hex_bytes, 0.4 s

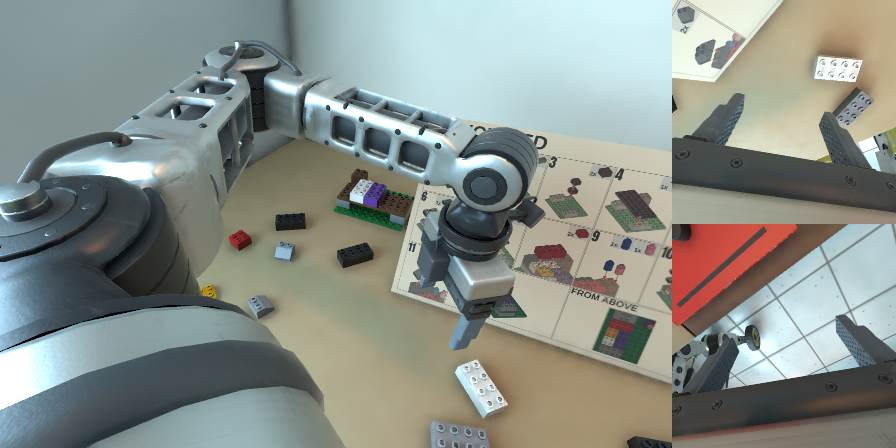R 583 285 -320, 0 100 0, 58 0 -81, 110. L 140 362 257, -1 100 1, 18 1 -98, 85. Base. Head 54 40. Camera 469, 0 65 76, 100 0 0

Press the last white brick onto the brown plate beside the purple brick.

8008008008008008000009DAAFAA1980580767C393800800800800800
